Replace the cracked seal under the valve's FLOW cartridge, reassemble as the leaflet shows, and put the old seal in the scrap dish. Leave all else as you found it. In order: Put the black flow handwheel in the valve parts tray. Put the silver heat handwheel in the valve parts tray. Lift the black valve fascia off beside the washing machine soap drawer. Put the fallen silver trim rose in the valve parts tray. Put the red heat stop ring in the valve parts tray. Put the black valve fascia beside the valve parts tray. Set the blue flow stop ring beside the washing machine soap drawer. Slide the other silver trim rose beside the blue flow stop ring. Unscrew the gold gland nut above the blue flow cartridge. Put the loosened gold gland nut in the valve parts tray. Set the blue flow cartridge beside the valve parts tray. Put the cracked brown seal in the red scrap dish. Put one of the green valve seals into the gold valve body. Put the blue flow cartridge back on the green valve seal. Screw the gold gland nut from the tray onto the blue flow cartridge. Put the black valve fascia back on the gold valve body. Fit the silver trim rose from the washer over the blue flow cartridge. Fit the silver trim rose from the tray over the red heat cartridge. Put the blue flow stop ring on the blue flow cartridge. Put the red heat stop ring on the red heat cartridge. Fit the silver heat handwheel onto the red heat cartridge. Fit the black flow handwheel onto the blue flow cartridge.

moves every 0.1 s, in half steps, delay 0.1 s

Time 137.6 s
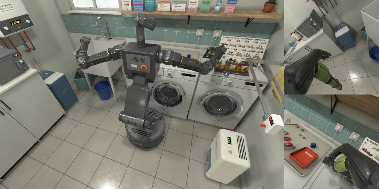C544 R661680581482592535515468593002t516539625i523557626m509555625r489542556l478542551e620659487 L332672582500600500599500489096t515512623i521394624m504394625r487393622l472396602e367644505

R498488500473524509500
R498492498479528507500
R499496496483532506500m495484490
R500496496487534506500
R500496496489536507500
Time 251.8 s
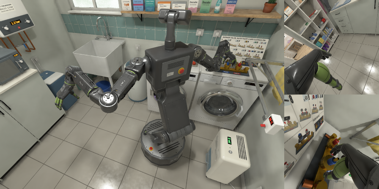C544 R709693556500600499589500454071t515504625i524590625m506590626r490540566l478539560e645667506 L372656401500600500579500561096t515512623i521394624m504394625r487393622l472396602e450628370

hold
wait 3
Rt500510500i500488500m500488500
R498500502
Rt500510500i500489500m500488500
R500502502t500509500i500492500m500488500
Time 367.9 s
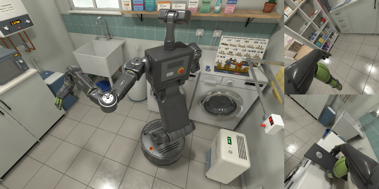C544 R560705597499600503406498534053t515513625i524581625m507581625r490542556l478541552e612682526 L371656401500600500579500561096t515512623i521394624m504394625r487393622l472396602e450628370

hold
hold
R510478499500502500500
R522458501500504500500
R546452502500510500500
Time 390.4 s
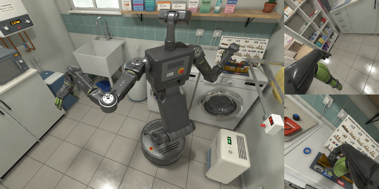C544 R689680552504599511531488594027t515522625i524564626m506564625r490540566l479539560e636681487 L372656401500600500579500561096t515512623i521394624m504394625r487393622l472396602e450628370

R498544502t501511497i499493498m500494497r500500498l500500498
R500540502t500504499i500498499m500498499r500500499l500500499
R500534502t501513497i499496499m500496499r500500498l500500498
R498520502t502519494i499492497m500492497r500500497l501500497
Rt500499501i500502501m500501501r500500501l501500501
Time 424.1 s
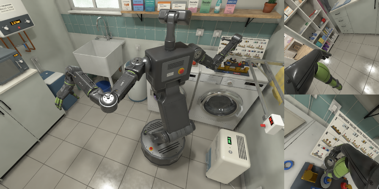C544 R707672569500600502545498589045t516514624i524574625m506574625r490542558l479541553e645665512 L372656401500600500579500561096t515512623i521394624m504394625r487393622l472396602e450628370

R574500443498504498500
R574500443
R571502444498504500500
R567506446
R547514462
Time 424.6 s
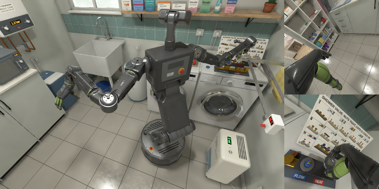C544 R728672553500600501547499588045t516514624i524574625m506574625r490542558l479541552e653655507 L372656401500600500579500561096t515512623i521394624m504394625r487393622l472396602e450628370

R527518477
R511514491
R502504498
R498498502500502498500
hold
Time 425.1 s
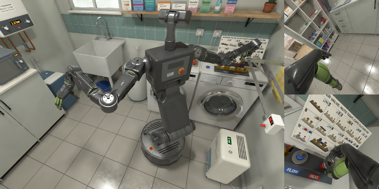C544 R733676549501600501548499588045t516514624i524574625m506574625r490542558l479541553e656651506 L372656401500600500579500561096t515512623i521394624m504394625r487393622l472396602e450628370

hold
R498498500
hold
R496504500
R494516499498500498500
R492526499
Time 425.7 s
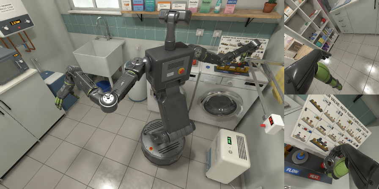C544 R733677549501600501548498588045t516514624i524574625m506574625r490542558l479541552e655652505 L372656401500600500579500561096t515512623i521394624m504394625r487393622l472396602e450628370

R494530499
R498524502
R498512502
hold
hold
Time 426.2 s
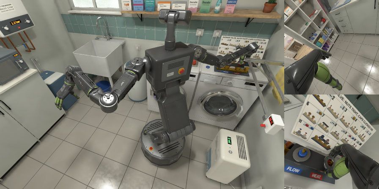C544 R733683548502600501548498587045t516514624i524574625m506574625r490542558l479541552e653656505 L372656401500600500579500561096t515512623i521394624m504394625r487393622l472396602e450628370

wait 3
R496496501
R494496503
Rt499508500i498496500
hold
hold
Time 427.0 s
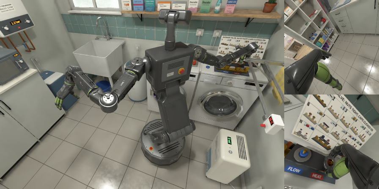C544 R732683549502600501548498588045t515514624i523574625m506574625r490542558l479541553e653656505 L372656401500600500579500561096t515512623i521394624m504394625r487393622l472396602e450628370

hold
R502498500
R504500500502500502500
R502502500
R500508500
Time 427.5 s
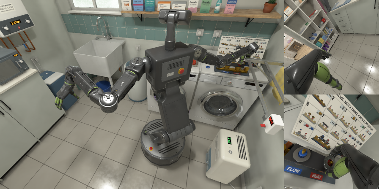C544 R733683549501600501548498588045t515514625i523574626m506574625r490542558l479541552e654655505 L372656401500600500579500561096t515512623i521394624m504394625r487393622l472396602e450628370

R498510502
R498510502
R498508502
R498508502
R498510502
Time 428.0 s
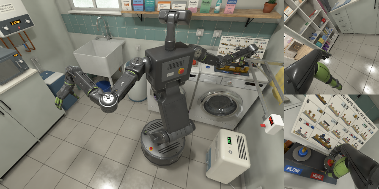C544 R733686549501600501548498588045t515514625i523574626m506574625r490542558l479541552e653656505 L372656401500600500579500561096t515512623i521394624m504394625r487393622l472396602e450628370

R498510502
R498508502
R498508500
R498498502t500508499i500497499m500497500
R498496500
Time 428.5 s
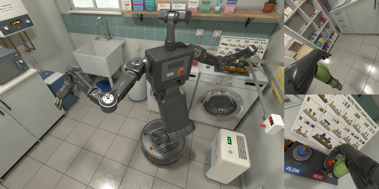C544 R733688549502600502548498587045t515514625i523574626m506574625r490542558l479541553e653657504 L372656401500600500579500561096t515512623i521394624m504394625r487393622l472396602e450628370

hold
hold
hold
hold
Rt500506500i500497500m500497500
R498496502t500502500i500499500m500499500
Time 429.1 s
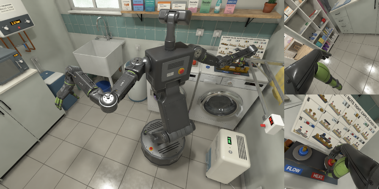C544 R733688548501600502548498588045t515514625i523574625m506574626r490542558l479541553e653657504 L372656401500600500579500561096t515512623i521394624m504394625r487393622l472396602e450628370

Rt500499500i500501500m500501500
R498492502t500497500i500503500m500503500
R498474502t500495500i500505500m500505500
R498452502t500490500i500512500m500513500r500500502l500499502
R487438506t500494500i500511500
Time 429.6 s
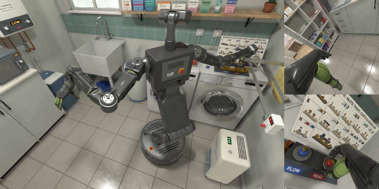C544 R733686548501600502548498587052t515511625i524577625m506577626r490542558l479541553e653656505 L372656401500600500579500561096t515512623i521394624m504394625r487393622l472396602e450628370

R470436514498502500500r500498506l500499505
R440454527498506500500r500499505
R414480540500510502500r500499505l501499504
R401494546500510502500l500500502
R398498546500510502500l500500501
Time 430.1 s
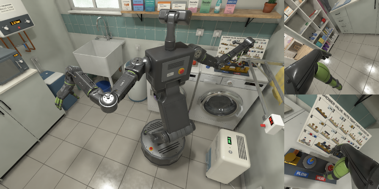C544 R721673553502600501552499585069t515505625i524588625m506589626r490540564l479539558e649662507 L372656401500600500579500561096t515512623i521394624m504394625r487393622l472396602e450628370

R400504544500508502500
R402512542500508502500t500501500
R404522542500510502500
R408532541500510502500
R412544539500508502500
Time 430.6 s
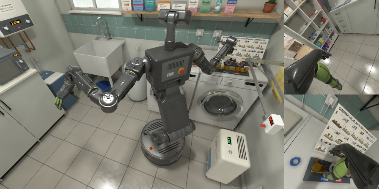C544 R694676565501600500560499580068t515505625i524588625m506589626r490540566l478539559e635677509 L372656401500600500579500561096t515512623i521394624m504394625r487393622l472396602e450628370

R417552538500508502500
R425558533500508502500
R436560528500506502500
R457552521
R480540512
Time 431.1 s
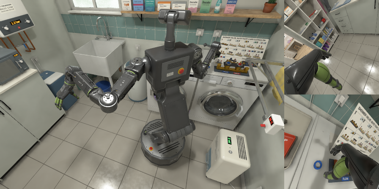C544 R673691574500600500566500575068t515505625i524588625m506589626r490540566l478539559e619688508 L372656401500600500579500561096t515512623i521394624m504394625r487393622l472396602e450628370

R496522503
R500510500500500500500
hold
R500498502
Rm500500499
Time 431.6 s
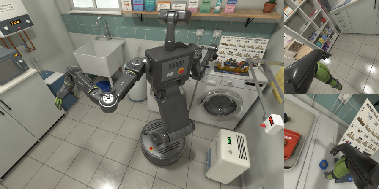C544 R671697575500600500566500575068t515505625i524588625m506589626r490540566l478539559e616690506 L372656401500600500579500561096t515512623i521394624m504394625r487393622l472396602e450628370

Rt500498500i499503500m500494498
R500500502t500493500i496509500m499477490
Rt501487499i494514499m499463473
Rt500486498i493513498m500465460
Rt501490498i498508498m500481464
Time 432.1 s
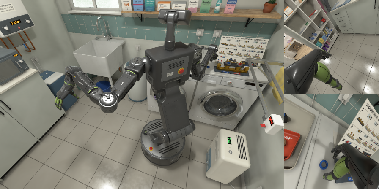C544 R671696575500600500566500575067t515498625i520598625m506563613r490540566l478539559e616690506 L372656401500600500579500561096t515512623i521394624m504394625r487393622l472396602e450628370

Rt500494499i497503499m500495481
Ri499501500m501498493
Rm501499496
Rt500509502i499491502
R500504502t500512502i499488502
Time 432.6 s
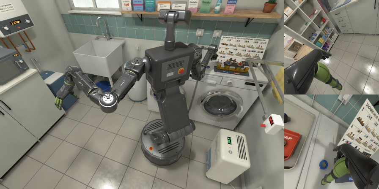C544 R671696575500600500566500575073t515487623i516606624m506543577r490540566l478539559e616690506 L372656401500600500579500561096t515512623i521394624m504394625r487393622l472396602e450628370

R500510500t500513501i500488501
R502520500t500510498i500495499
R502526500t500510492i500497498
R502530500t500512484i500493489
R502532500t501510485i501490484
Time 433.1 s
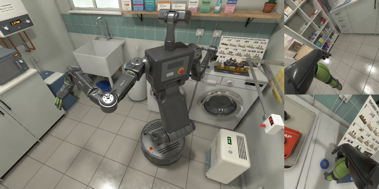C544 R671700574500600500566500575045t515506622i515590626m506543575r490540566l478539559e615691505 L372656401500600500579500561096t515512623i521394624m504394625r487393622l472396602e450628370

R502528500t500504491i501492484
R502524498t500502496i500498492
R500516500t500501500i500500501
R500508502t500507499i500495501m500500497r500500498l501500499
Rt500500499i500499499m500500499r499500500l501500500
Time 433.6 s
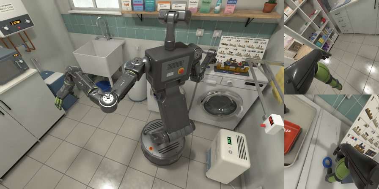C544 R671707574500600500566500575030t516516607i516579609m506543575r490540566l478539559e613692503 L372656401500600500579500561096t515512623i521394624m504394625r487393622l472396602e450628370

Rt500498499i500500497r500500501l500500501
Rm500500501l500500501
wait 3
R502500502
R502502502
hold
